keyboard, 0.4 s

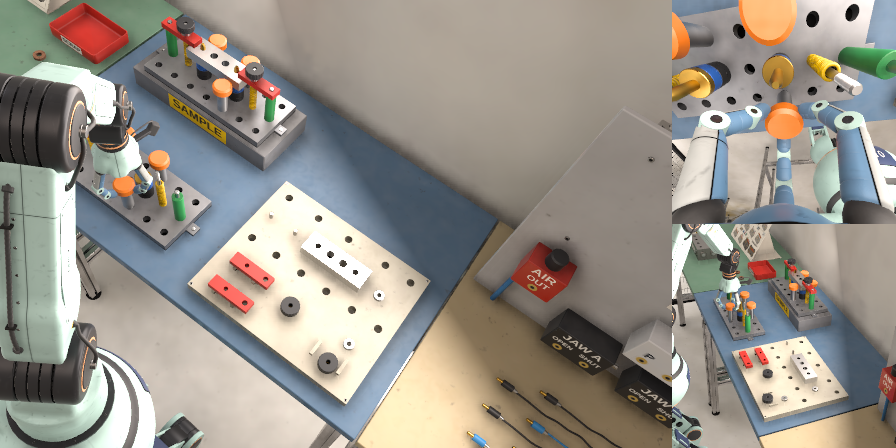R -275 1065 669, -1 100 0, 30 0 -95, 37, tips 0 -26 146, 23 13 146, -24 13 146. Base. Camera 1149, 14 86 50, 99 -16 0

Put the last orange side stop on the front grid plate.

> f12 x15
